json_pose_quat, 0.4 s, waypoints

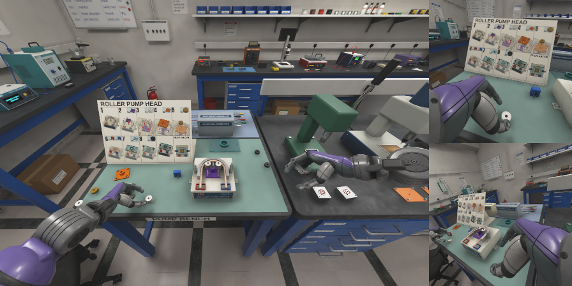R 387 -237 185, -19 68 -71, 96 27 0, 26, tips 15 18 124, 15 75 125, 6 44 74, -10 40 66. L 399 268 50, 30 -51 -81, -86 -51 0, 22, tips 15 -21 124, 15 -72 125, 6 -44 74, -10 -40 66. Base. Head 0 41. Camera 134 0 546, 75 0 -66, 0 -100 0
{"right": {"position": [0.387, -0.237, 0.185], "rotation": [0.304, -0.559, -0.735, -0.234], "gripper": 0.026, "thumb": [0.015, 0.018, 0.124], "index": [0.015, 0.075, 0.125], "middle": [0.006, 0.044, 0.074], "ring": [-0.010, 0.040, 0.066]}, "left": {"position": [0.399, 0.268, 0.050], "rotation": [0.154, 0.826, -0.469, 0.271], "gripper": 0.022, "thumb": [0.015, -0.021, 0.124], "index": [0.015, -0.072, 0.125], "middle": [0.006, -0.044, 0.074], "ring": [-0.010, -0.040, 0.066]}, "base": [0.000, 0.000, 0.000], "head": [0.001, 0.722]}

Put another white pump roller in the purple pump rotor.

{"right": {"position": [0.386, -0.237, 0.185], "rotation": [0.305, -0.559, -0.735, -0.233], "index": [0.015, 0.074, 0.125]}, "left": {"position": [0.406, 0.257, 0.024], "gripper": 0.017, "thumb": [0.015, -0.025, 0.124], "index": [0.015, -0.069, 0.125]}}
